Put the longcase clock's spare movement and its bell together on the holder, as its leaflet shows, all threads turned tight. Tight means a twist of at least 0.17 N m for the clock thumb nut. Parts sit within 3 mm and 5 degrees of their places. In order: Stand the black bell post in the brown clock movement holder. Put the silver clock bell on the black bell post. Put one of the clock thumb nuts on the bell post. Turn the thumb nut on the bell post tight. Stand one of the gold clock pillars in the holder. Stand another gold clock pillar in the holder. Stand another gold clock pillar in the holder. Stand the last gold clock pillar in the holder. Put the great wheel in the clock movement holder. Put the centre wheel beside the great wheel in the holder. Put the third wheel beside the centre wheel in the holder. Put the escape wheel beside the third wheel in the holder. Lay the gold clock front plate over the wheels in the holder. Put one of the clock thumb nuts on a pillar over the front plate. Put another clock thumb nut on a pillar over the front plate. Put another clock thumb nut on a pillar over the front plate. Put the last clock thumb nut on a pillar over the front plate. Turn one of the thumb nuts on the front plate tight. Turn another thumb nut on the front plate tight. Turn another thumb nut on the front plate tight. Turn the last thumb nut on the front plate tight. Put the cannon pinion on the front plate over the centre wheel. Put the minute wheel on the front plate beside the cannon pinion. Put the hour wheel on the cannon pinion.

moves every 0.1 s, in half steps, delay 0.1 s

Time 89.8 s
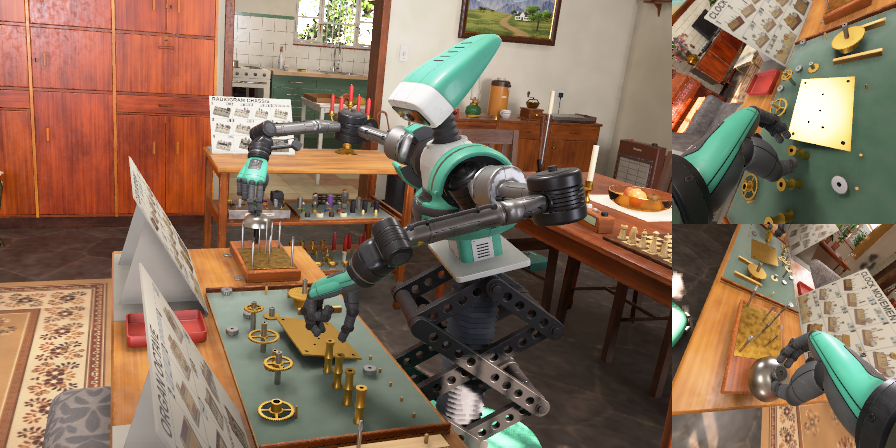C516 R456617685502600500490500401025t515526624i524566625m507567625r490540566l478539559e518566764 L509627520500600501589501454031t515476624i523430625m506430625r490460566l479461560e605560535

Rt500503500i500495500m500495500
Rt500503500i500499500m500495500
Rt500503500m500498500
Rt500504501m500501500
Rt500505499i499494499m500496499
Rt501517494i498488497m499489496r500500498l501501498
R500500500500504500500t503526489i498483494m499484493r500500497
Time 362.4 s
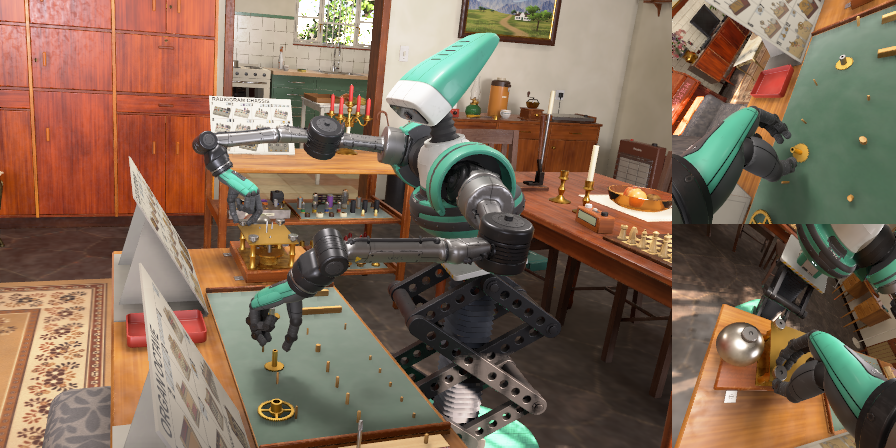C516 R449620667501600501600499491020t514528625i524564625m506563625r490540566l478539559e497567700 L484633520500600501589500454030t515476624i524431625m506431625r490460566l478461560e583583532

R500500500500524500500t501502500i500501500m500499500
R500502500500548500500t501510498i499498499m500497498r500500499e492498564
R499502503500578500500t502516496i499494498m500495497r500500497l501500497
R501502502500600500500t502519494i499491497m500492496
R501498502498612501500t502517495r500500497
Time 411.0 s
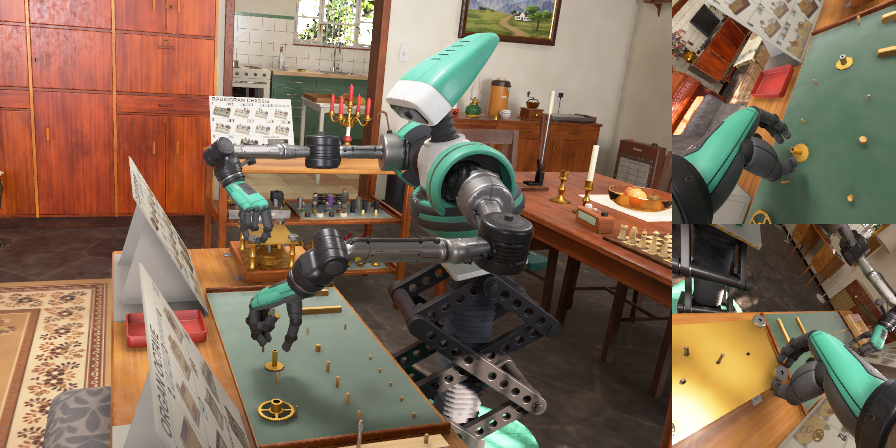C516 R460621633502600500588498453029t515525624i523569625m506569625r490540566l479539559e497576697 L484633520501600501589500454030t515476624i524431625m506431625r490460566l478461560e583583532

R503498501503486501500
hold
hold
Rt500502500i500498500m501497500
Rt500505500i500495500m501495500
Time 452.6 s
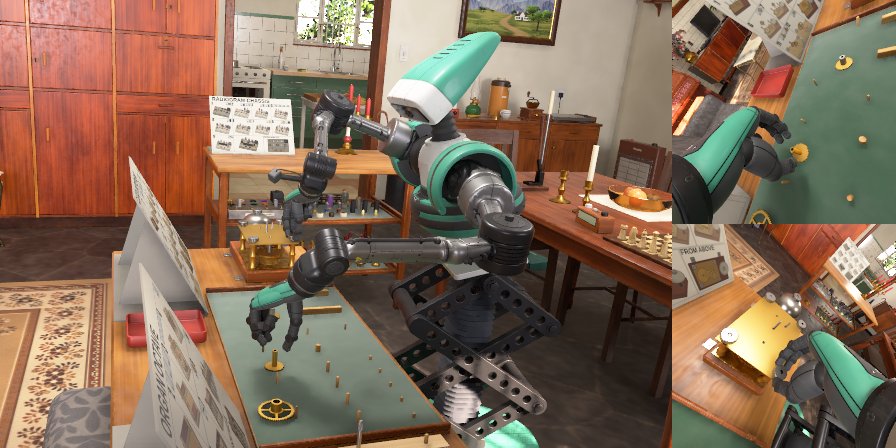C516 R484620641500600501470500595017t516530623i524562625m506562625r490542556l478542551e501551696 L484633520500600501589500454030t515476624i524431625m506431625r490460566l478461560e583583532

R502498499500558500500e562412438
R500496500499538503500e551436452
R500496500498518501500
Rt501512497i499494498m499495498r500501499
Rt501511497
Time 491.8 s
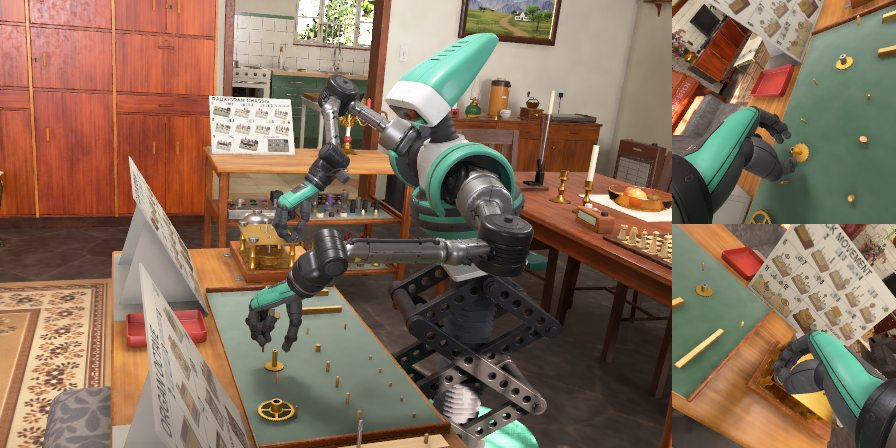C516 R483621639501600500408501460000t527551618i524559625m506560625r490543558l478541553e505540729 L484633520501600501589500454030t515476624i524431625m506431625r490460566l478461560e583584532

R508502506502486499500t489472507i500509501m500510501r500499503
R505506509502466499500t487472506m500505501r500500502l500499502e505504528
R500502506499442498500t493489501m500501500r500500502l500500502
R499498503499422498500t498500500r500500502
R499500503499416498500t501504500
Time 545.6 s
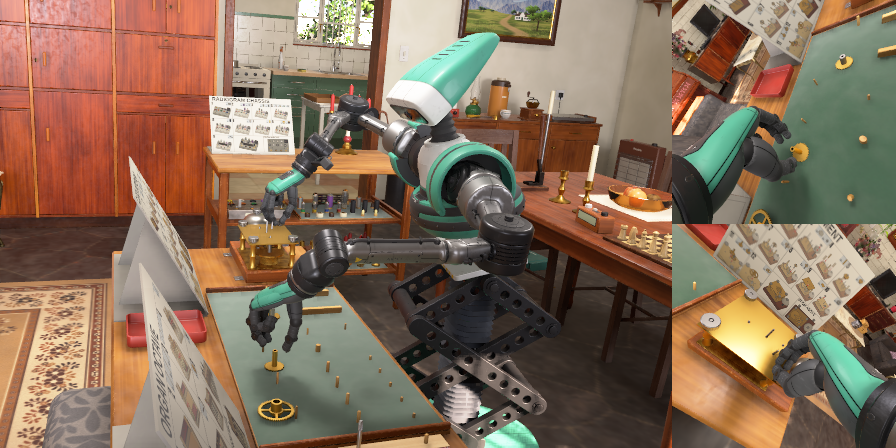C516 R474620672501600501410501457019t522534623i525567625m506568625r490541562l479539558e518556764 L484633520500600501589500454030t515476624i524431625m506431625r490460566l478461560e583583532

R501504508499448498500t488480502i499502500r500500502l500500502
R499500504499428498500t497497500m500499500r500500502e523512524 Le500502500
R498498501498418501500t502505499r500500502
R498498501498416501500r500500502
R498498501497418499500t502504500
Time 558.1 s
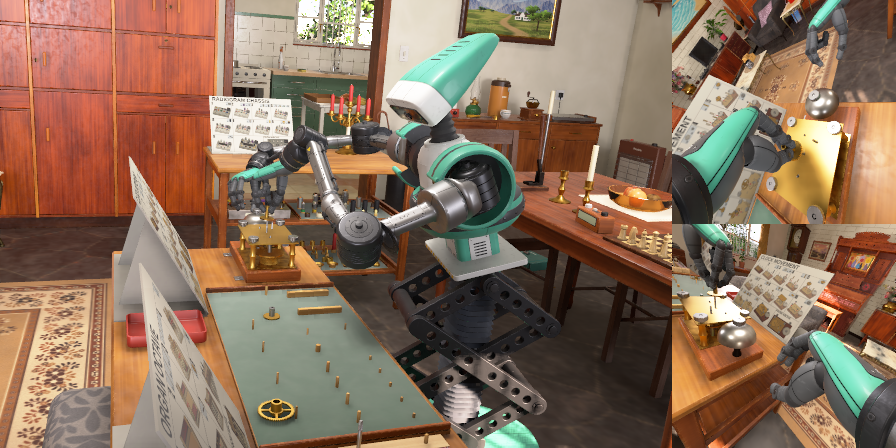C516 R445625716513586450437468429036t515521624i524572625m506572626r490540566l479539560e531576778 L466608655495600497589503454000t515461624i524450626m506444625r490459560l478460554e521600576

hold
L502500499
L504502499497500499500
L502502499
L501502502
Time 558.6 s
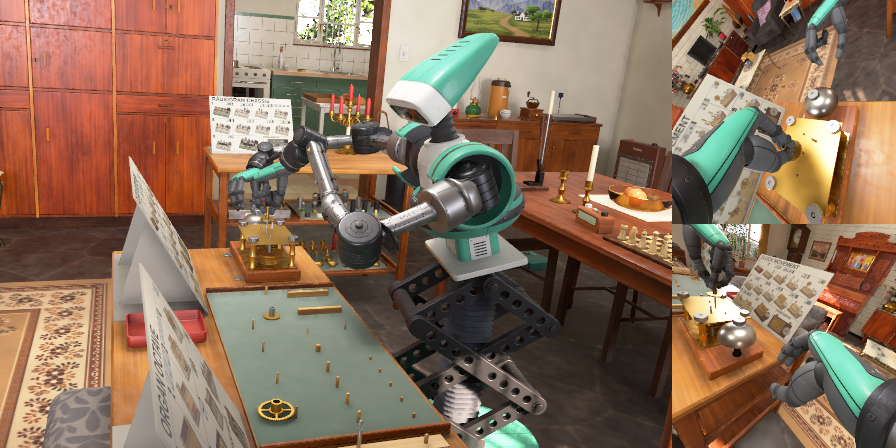C516 R445625716513586450437468429036t515521624i524572625m506572626r490540566l479539560e531576778 L467608655496600496589502454000t515461624i524450626m506444625r490459560l478460554e521601577

L501504502t501497499
L502506499
L502506499
L500506500
L500504500
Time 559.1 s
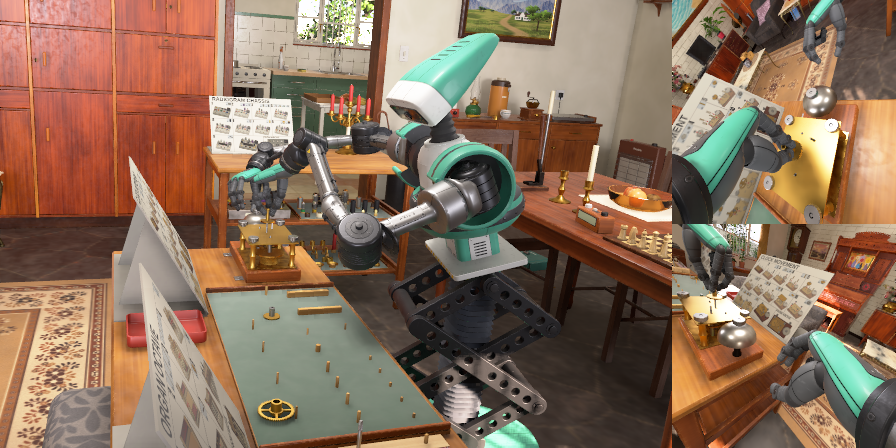C516 R445625716513586450437468429036t515521624i524572625m506572626r490540566l479539560e531576778 L467610655496600496589502454000t516462624i524450626m506444625r490459560l478460554e521601577

L500504500
hold
L502502499
hold
hold
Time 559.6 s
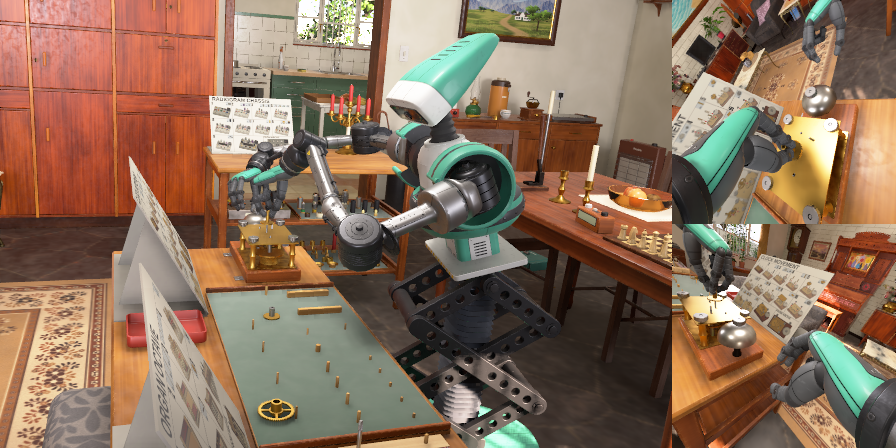C516 R445625716513586450437468429036t515521624i524572625m506572626r490540566l479539560e531576778 L467611655496600496589502454000t516462624i524450626m506444625r490459560l478460554e522602576

hold
L500516500499500498500
L498530501499500496500
L498532501
L500524500
hold
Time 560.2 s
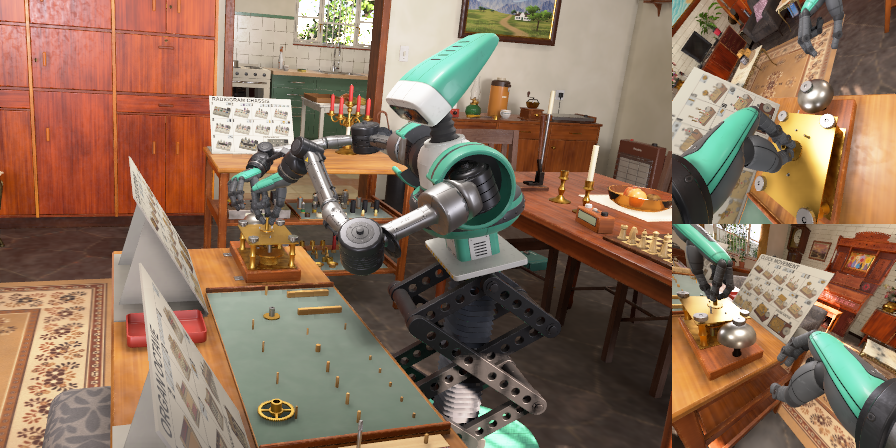C516 R445625716513586450437468429036t515521624i524572625m506572626r490540566l479539560e531576778 L466616655498600496589500454000t516462624i524450626m506444625r490459560l478460554e522604576

L502504499
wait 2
L500500500
Lm500502499
Lt500499500m500501500
L500498500t500501500i500499500m500499500
Lt500501500i500498500m500498500
L500492500t500502500i501495501m500498500
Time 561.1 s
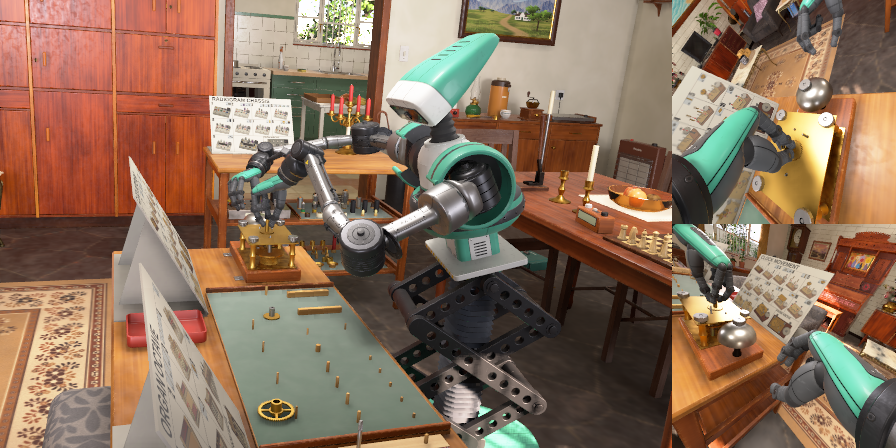C516 R445625716513586450437468429036t515521624i524572625m506572626r490540566l479539560e531576778 L467617655498600496589500454001t515463624i524451625m506443625r490459560l478460554e523604576

L501474496t500502500i501494501m500497500
L503456489t500505500i502489500m500494500r500500501l500500501
L505454469500498500500t500511500i501480500m500489500r500500502l500500502
L507464443i500478496m500490500r500500503
L510486415502496499500i498484497m500495500l500500502
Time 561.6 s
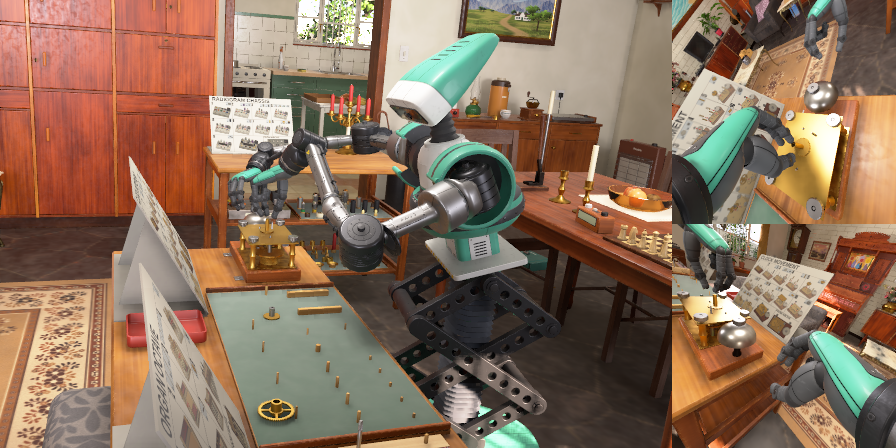C516 R445625717513586450437468429036t515521624i524572625m506572626r490540566l479539560e531576778 L467609651498600496589500454021t515471624i525436626m507433625r490459562l478460556e522602575

L514502396i499497500m500500501r500500502e552504422
L516516389501496497500i500504502m500501500r500500502l500500502
L515522392501496497500i500505502m500501500
L516528394501496497500r500500502
L515530392502496499500l501501501
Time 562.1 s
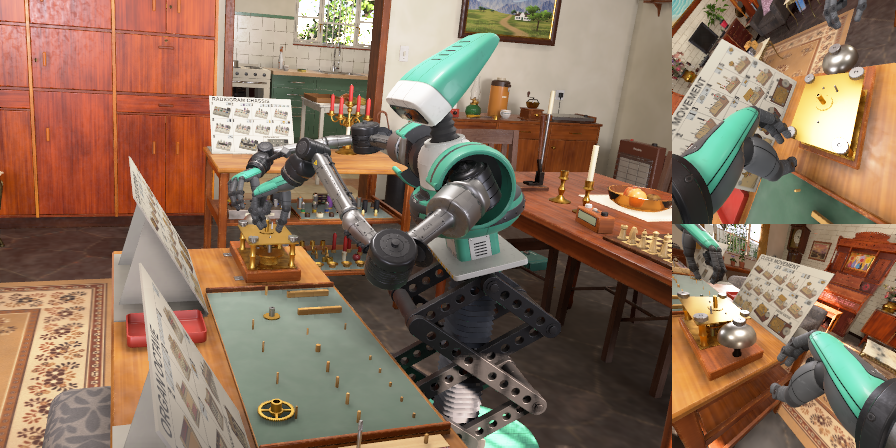C516 R445625716513586450437468429036t515521624i524572625m506572626r490540566l479539560e531576778 L471612625499600498590500457029t515475624i524431625m506431625r490459565l478460558e536603557

L515534392502496499500
L516536394501496497500
L514536394501496497500
L514538396e587464452
L513542399502496499500
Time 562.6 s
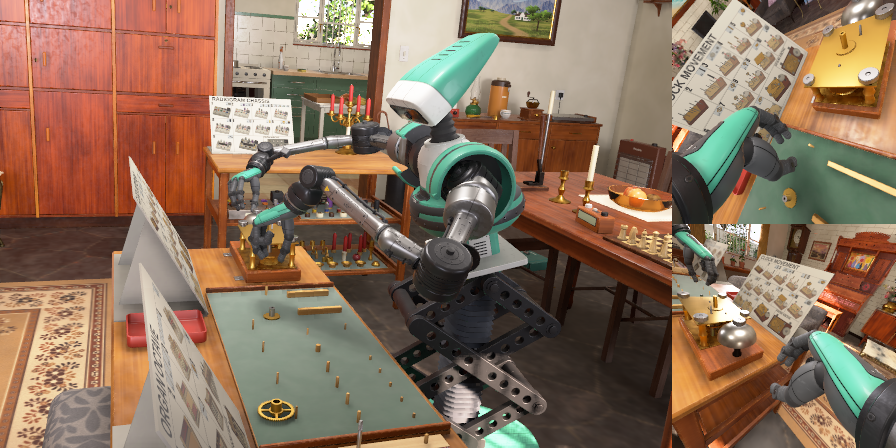C516 R445625716513586450437468429036t515521624i524572625m506572626r490540566l479539560e531576778 L475622595500600500592500460029t515475624i524431626m507432625r490459566l479461559e564599539

L514542403
L510542417
L508540436499498498500
L505538463
L503530484500498500500
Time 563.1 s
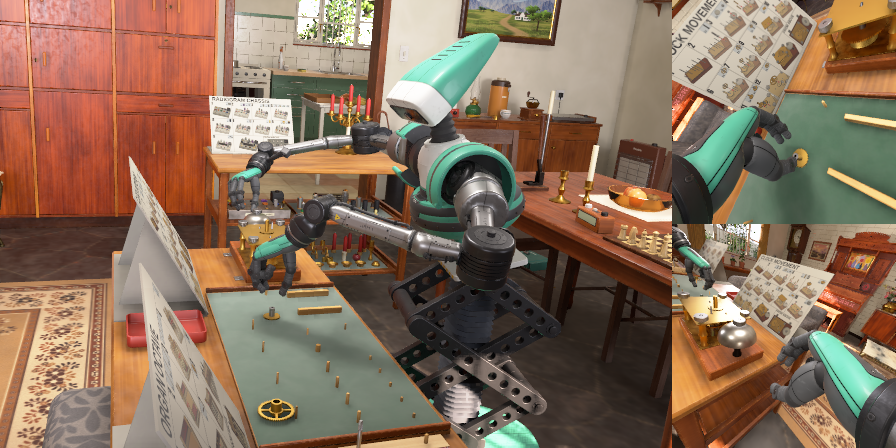C516 R445625716513586450437468429036t515521624i524572625m506572626r490540566l479539560e531576778 L478632576501600501593500463029t515475624i524431626m506432625r490459566l479461559e576591534

L501518496
hold
hold
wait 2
L501512502
L501524502
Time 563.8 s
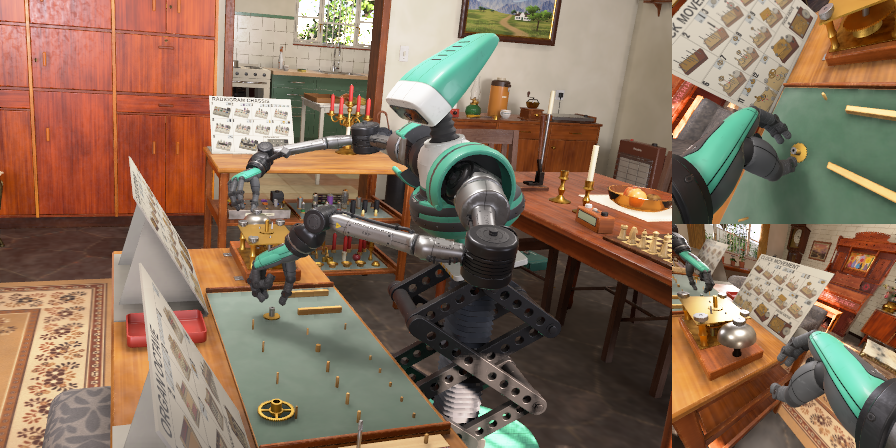C516 R445625716513586450437468429036t515521624i524572625m506572626r490540566l479539560e531576778 L478635575500600501593500463029t515475624i524431626m507432625r490459566l479461559e578590534

L502526499
L502520499
L500516500
L500514500
L500508500
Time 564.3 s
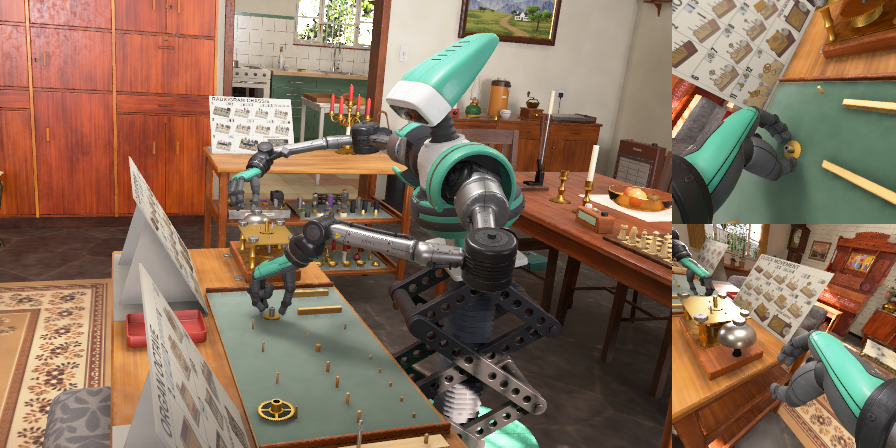C516 R445625716513586450437468429036t515521624i524572625m506572626r490540566l479539560e531576778 L478641575500600501593500463029t515475624i524431626m507432625r490459566l479461559e578592534

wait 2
Lt500497500i500503500m500503500
Lt500495500i500506500m500505500
Lm500505500
Lt500496500i500506500m500505500
Lt500496500i500506500m500505500
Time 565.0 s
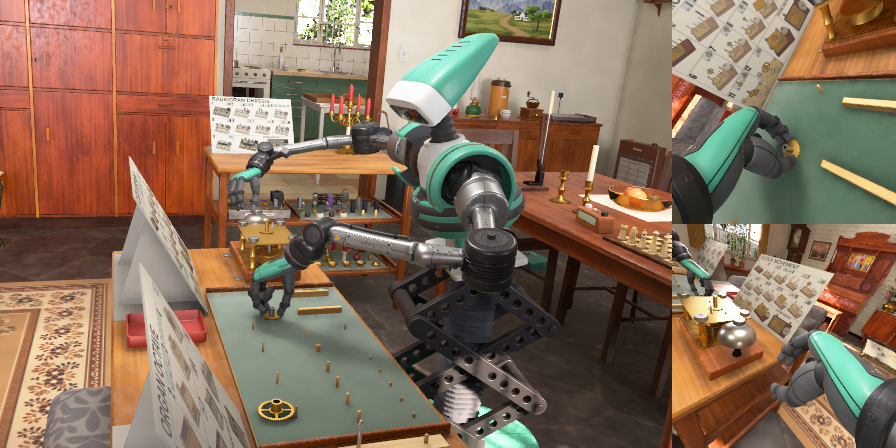C516 R445625716513586450437468429036t515521624i524572625m506572626r490540566l479539560e531576778 L478642575500600501593500463020t515471624i524436626m506436625r490459566l479461559e578592534

Lt500496500i500506500m500505500
L500500500t500496500i500506500m500505500
Lt500496500i500506500m500505500
Lt500496500i500507500m500505500
Lt500499499i500502499m500501499
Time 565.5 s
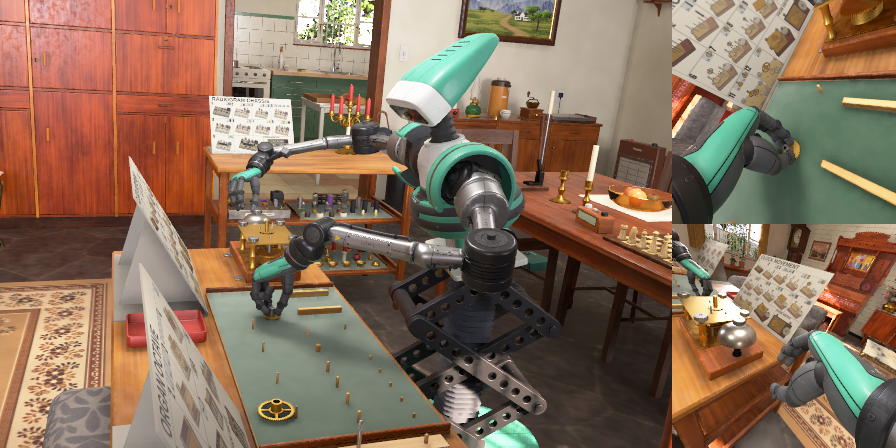C516 R445625716513586450437468429036t515521624i524572625m506572626r490540566l479539560e531576778 L478642575500600501593500463007t515466625i524445626m507443626r490459566l479461559e578592534

Lt500495498i499503498m500502498r500500498l500500499
Lt500494498i499501499r500500497l500500497
Lt500493498i499502499
L500490500t501494499i499503499m499503499r499500497l500500498
L501482502r499500497l500499498
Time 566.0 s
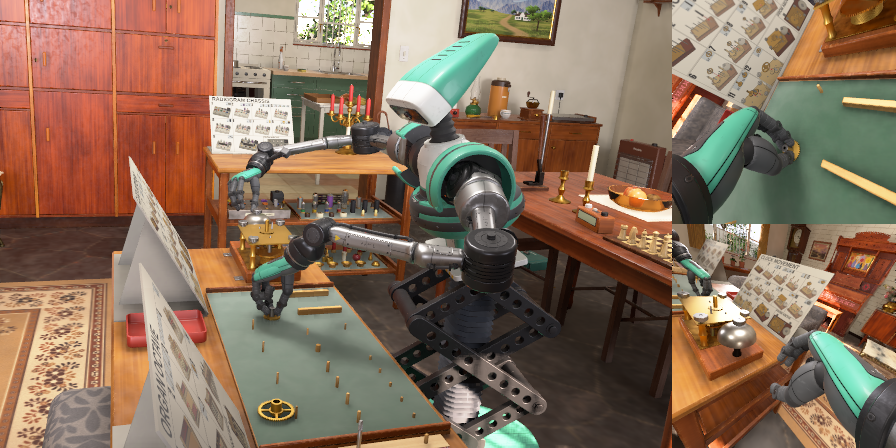C516 R445625716513586450437468429036t515521624i524572625m506572626r490540566l479539560e531576778 L478642575500600501593500463005t515465624i524446626m507444625r491459563l479461557e578592534

L499472504
L499468511
L498462526
L497460541
L495456563
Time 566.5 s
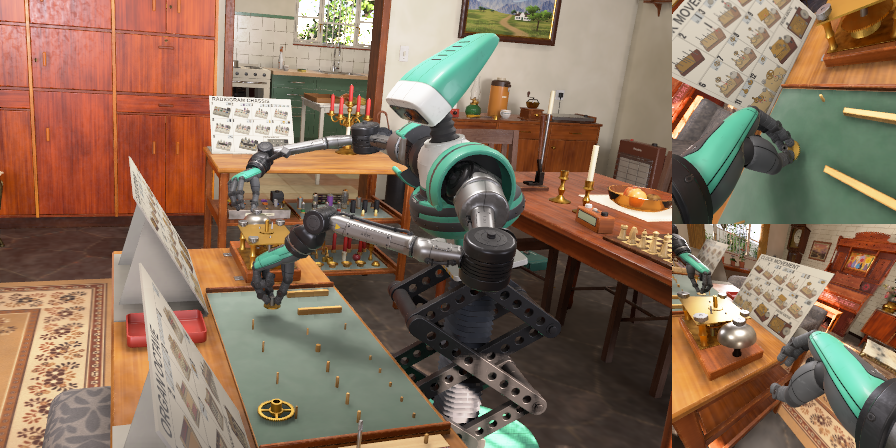C516 R445625716513586450437468429036t515521624i524572625m506572626r490540566l479539560e531576778 L478635578500600501593500463004t515465624i524446626m506444625r490459561l478460555e577592534

L492452578
L491452594
L489452601
L490454604
L491456606
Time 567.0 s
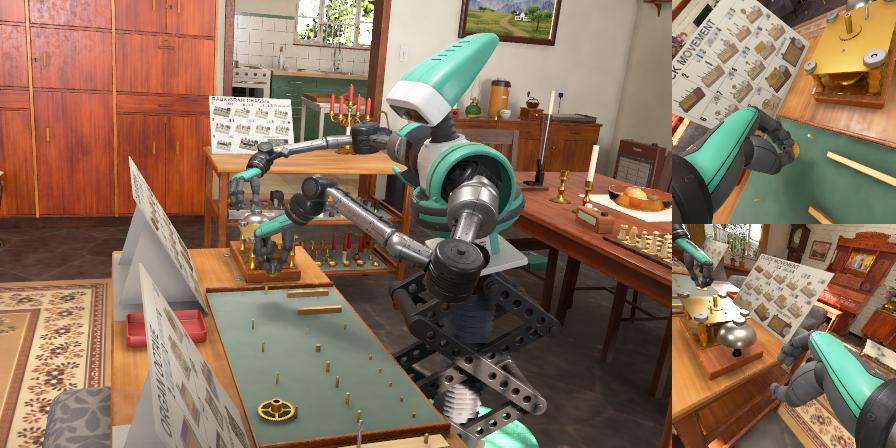C516 R445625716513586450437469429036t515521624i524572625m506572626r490540566l479539560e531576778 L475622601500600501593500463004t515465624i524447626m506444625r490459561l478460555e557603543

L491458606
L489460607
L489460609e413494569
L489462609e419486573
L489466609e424484577
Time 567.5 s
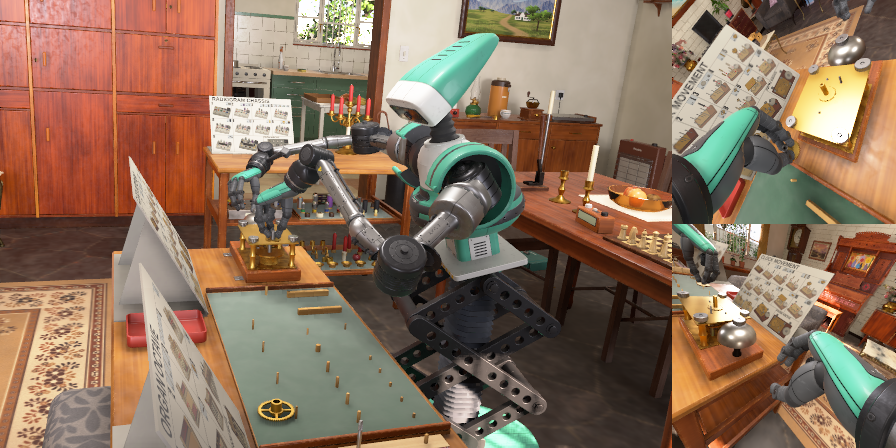C516 R445625716513586450437468429036t515521624i524572625m506572626r490540566l479539560e531576778 L472612629500600500593500463004t515465624i524447626m506444625r490459561l478460555e534604560

L491472608
L491478606
L491486602
L493506587
L495522567
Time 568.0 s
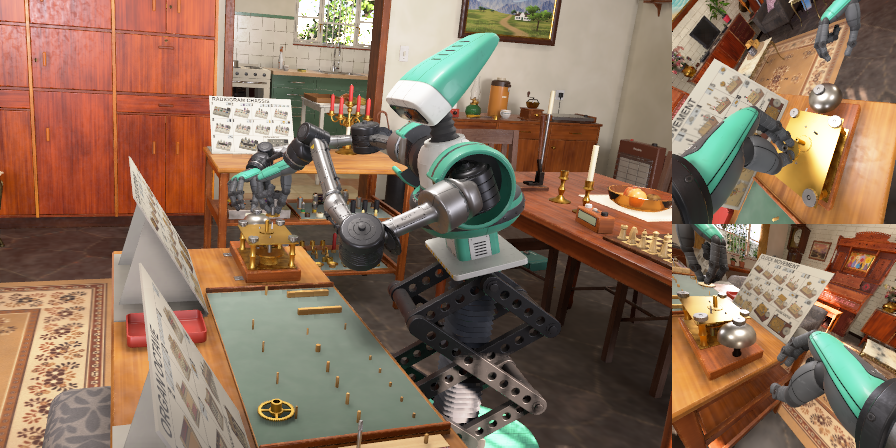C516 R445625716513586450437469429036t515521624i524572625m506572626r490540566l479539560e531576778 L469606656500600500593499463004t515465624i524447626m506444625r490459561l478460555e519600580

L498530539
L499528515
L499518503
L500506500
hold
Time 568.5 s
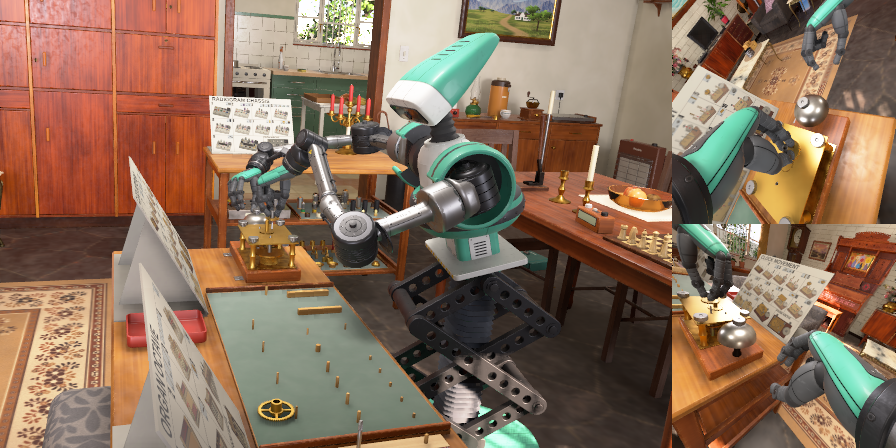C516 R445625716513586450437468429036t515521624i524572625m506572626r490540566l479539560e531576778 L468612663500600500593500463004t515465624i524447626m506444625r490459561l478460555e519602583

hold
Lt499495498r500499499
hold
hold
L501502502498500501500
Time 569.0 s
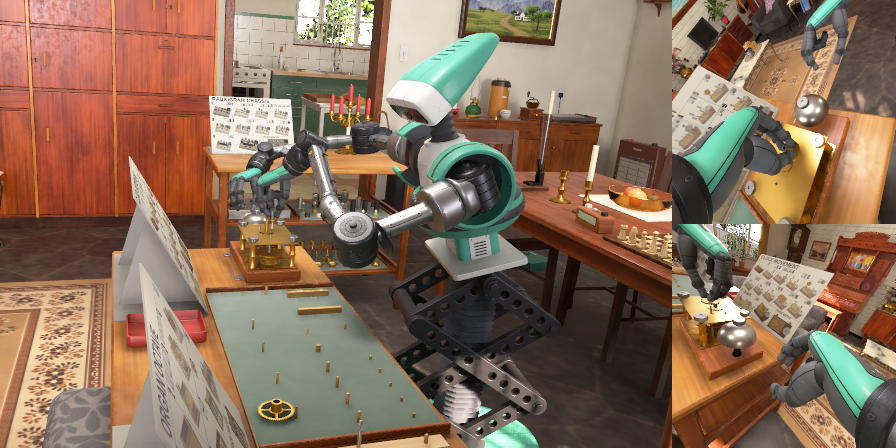C516 R445625716513586450437468429036t515521624i524572625m506572626r490540566l479539560e531576778 L468612663500600500593500463004t514465624i524447625m506444625r490459560l478460555e519602583

L501506504497500503500
hold
hold
L500500500t502495499
hold
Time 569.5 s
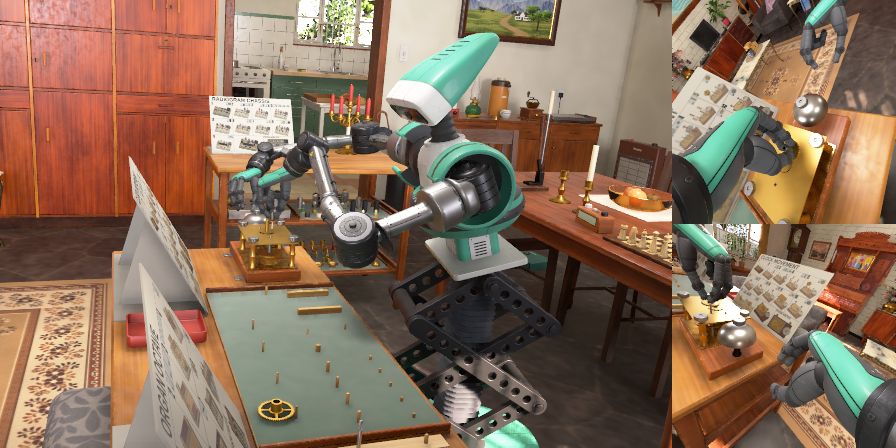C516 R445625716513586450437468429036t515521624i524572625m506572626r490540566l479539560e531576778 L468613664499600499593501463004t514465624i524447625m506444625r490459560l478460555e519603583

hold
hold
L503502501501500502500
L503504501501500504500
L502506499
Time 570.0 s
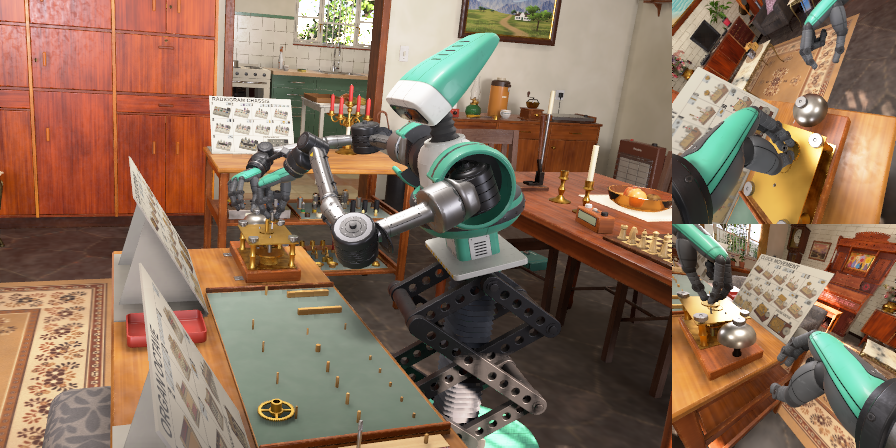C516 R445625716513586450437468429036t515521624i524572625m506572626r490540566l479539560e531576778 L469614664498600499593502463004t515465624i524447625m506444625r490459560l478460555e519603583

L499506498
L500506500
L500506500
L500506500
L500504500
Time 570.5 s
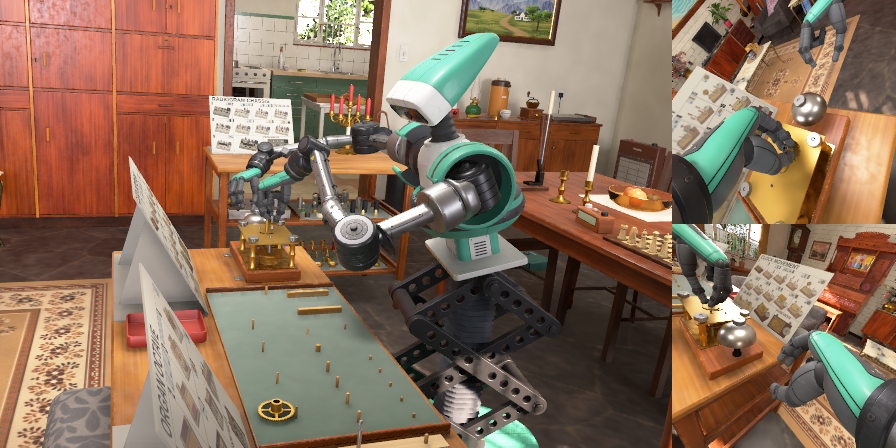C516 R445625716513586450437468429036t515521624i524572625m506572626r490540566l479539560e531576778 L468616664497600499593502463004t515465624i524447625m506444625r490459560l478460555e520604583

L500502500
hold
hold
hold
L502510499499500503500
L502518499
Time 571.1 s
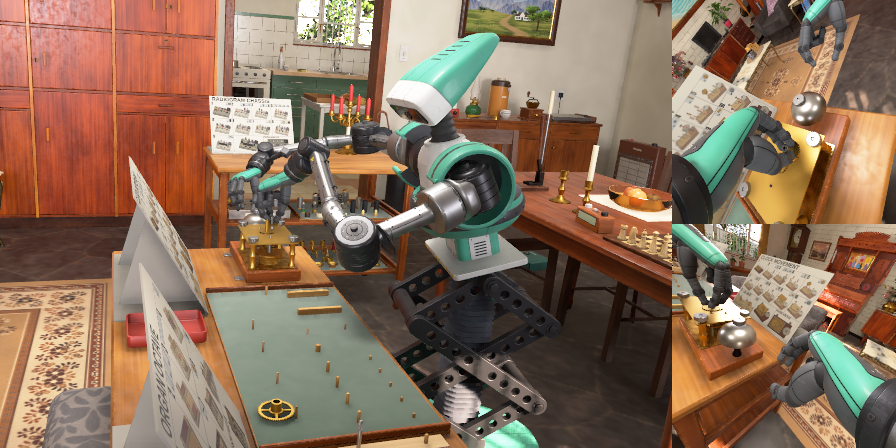C516 R445625716513586450437468429036t515521624i524572625m506572626r490540566l479539560e531576778 L468617664496600499593503463004t515465624i524447625m506444625r490459560l478460555e521605582

L502518499499500503500
L500510500
L500504500
L500502500
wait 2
L500500500t500496499i500502500m500502500
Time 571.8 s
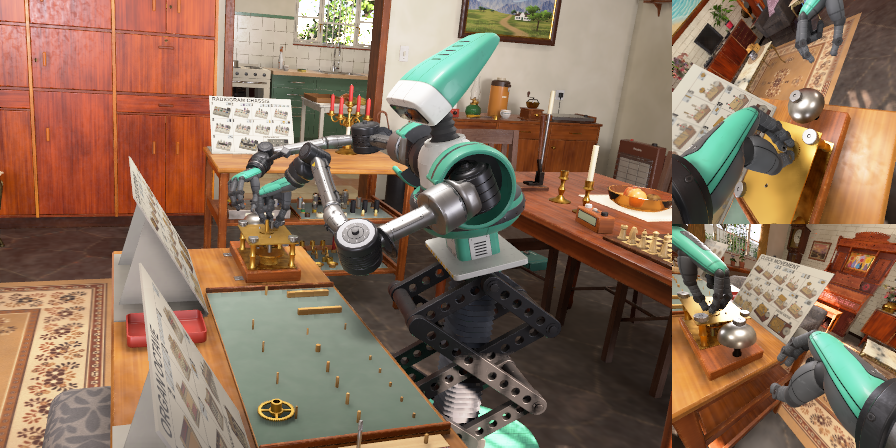C516 R445625716513586450437468429036t515521624i524572625m506572626r490540566l479539560e531576778 L468620664495600498593504463004t515465624i524447626m506444626r490459560l478460555e521606582

Lt500499500i500501500m500501500
L500498500t500501500i500499500m500499500
L500494500t500501500i500498500
L501472496t500502500i500497500m500498500
L503448489500498500500t500502500i500497500m500497500e489472497
L505438465500496500500t500505500i500492500m500494500r500500501l500500501
L508444434500494500500t500510500i500486500m500489500r500500502l500501502
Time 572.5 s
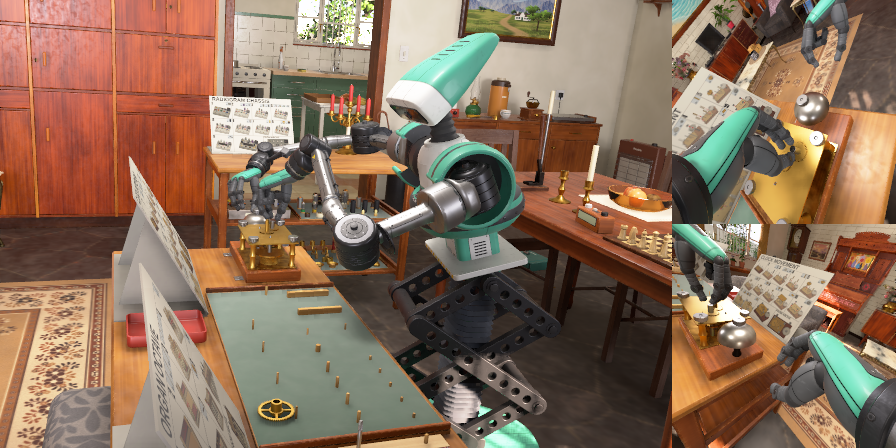C516 R445625717513586450437468429036t515521624i524572625m506572626r490540566l479539560e531576778 L469611661495600498593504464012t515469624i524442626m506440625r490459560l478460555e520602581

L509462406500492500500t500510500i500487500m500489500l501501503
L511478391500490500500t500506500r500500502l501501503
L511494385499490498500r500500502
L511502385499490498500r500500502l500500502
L511508385499488498500r500500502e566500419
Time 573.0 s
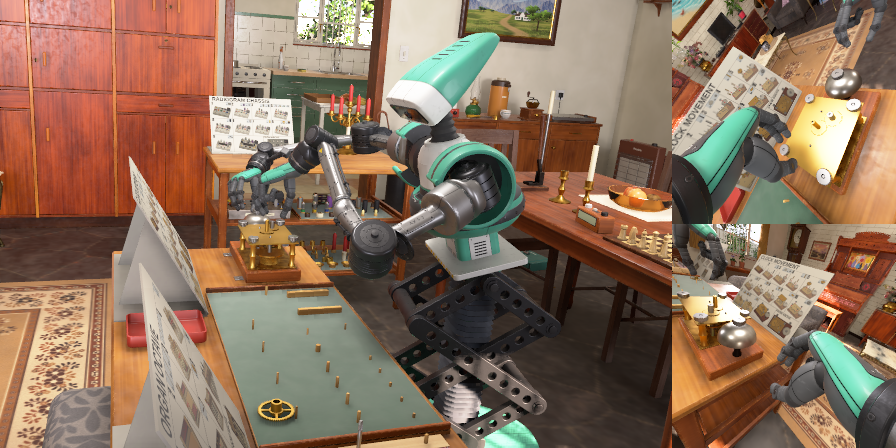C516 R445625716513586450437468429036t515521624i524572625m506572626r490540566l479539560e531576777 L471606637496600498596504471033t515478624i524429626m506429625r490459564l479461559e527602566

L513512384499488498500e573496421
L513514386499488498500r500501501e579494428
L513516386499490498500e583490433
L511516387499490498500
L511518385499490498500
